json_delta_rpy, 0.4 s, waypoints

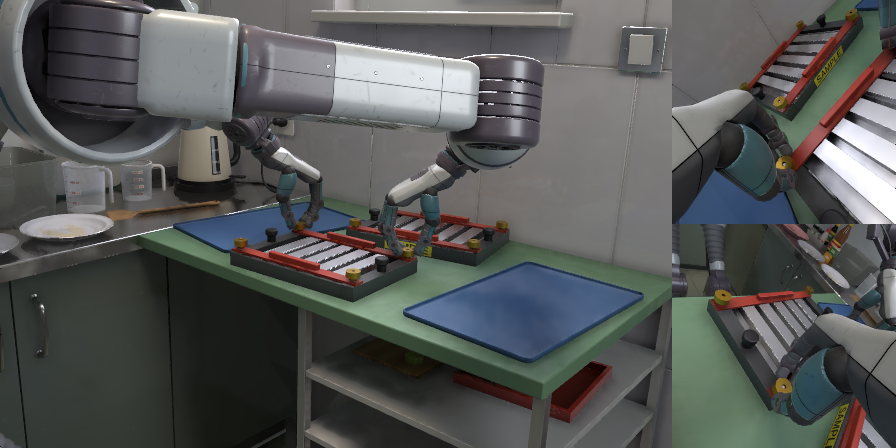R 751 -103 56, -1 -1 -100, -61 79 0, 18, tips 21 39 153, 30 79 154, 6 75 153. L 713 179 58, 0 1 -100, -97 24 0, 17, tips 22 -39 153, 30 -78 155, 6 -76 154. Base. Camera -315 -945 477, 69 67 -27, 71 -71 2

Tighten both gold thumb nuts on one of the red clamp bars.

{"right": {"position": {"x": -0.9, "y": -1.3, "z": 1.0}, "rotation": {"roll": 0.6, "pitch": -0.2, "yaw": -26.5}, "grip": 0.02, "thumb": {"thumb_x": 4.1, "thumb_y": 20.0, "thumb_z": -6.0}, "index": {"index_x": -0.8, "index_y": -15.3, "index_z": -5.1}, "middle": {"middle_x": 0.3, "middle_y": -3.2, "middle_z": -1.3}}, "left": {"position": {"x": -0.2, "y": 0.5, "z": -0.5}, "rotation": {"roll": -0.4, "pitch": -0.2, "yaw": -28.8}, "grip": 0.02, "thumb": {"thumb_x": 1.0, "thumb_y": -15.0, "thumb_z": -4.0}, "index": {"index_x": -0.4, "index_y": 13.1, "index_z": -4.1}, "middle": {"middle_x": 0.6, "middle_y": 3.7, "middle_z": -1.0}}, "base": {"forward": -0.1, "left": 0.0, "turn_left": 0.0}}
